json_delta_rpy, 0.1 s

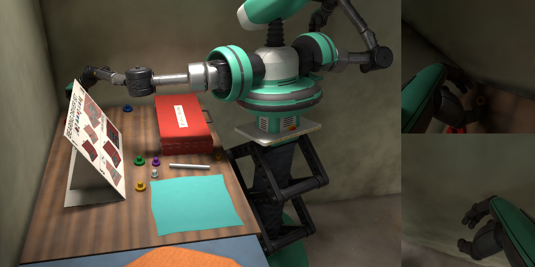R 241 -398 360, -1 -1 -100, 89 -45 0, 26, tips 15 26 124, 23 67 125, 6 67 125, -10 40 66, -21 39 60. L 643 605 61, 14 8 -99, -84 -51 -16, 36, tips 15 -21 124, 24 -72 125, 6 -72 125, -10 -40 66, -21 -39 60. Base. Camera -930 904 810, 73 -45 -51, -50 -86 3

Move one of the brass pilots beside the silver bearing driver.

{"left": {"grip": 0.38}}
